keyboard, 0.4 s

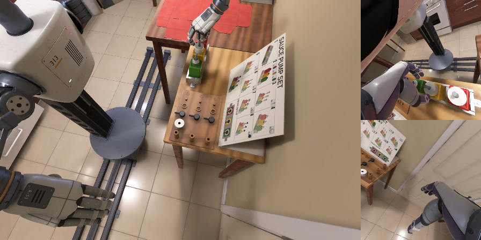R -229 433 13, 0 100 0, 97 0 -23, 96, tips 15 -12 123, 21 106 124, 4 106 125, -13 107 122, -28 104 102. L 66 596 650, -1 100 2, 90 0 44, 52, tips 16 -13 124, 24 -80 125, 6 -81 125, -10 -41 62, -22 -40 56. Base. Camera 1626, -3 92 40, 100 3 0

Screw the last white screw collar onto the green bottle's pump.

L> a19 r8 s75 q30 l1 x1 ring 0 0 2 little 0 0 1
